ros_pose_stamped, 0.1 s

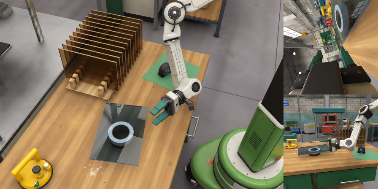R 85 576 125, -29 95 -12, -6 -15 -99, 60. Camera -563 939 1105, 60 -28 -75, -42 -91 0
pose: {position: {x: 0.0850, y: 0.5759, z: 0.1251}, orientation: {x: -0.746, y: -0.074, z: 0.129, w: 0.649}}
gripper: {position: 0.0601}

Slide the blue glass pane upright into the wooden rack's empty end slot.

pose: {position: {x: 0.0803, y: 0.5811, z: 0.1265}, orientation: {x: -0.741, y: -0.052, z: 0.108, w: 0.660}}
